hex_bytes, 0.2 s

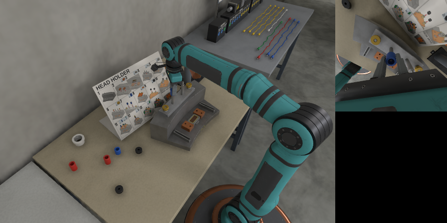R 30 730 846, 0 100 0, -24 0 97, 27. Base. Camera 949, 0 72 70, 100 -1 0

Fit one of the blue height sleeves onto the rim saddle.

8057FE8CB8057F7800FFF800800800
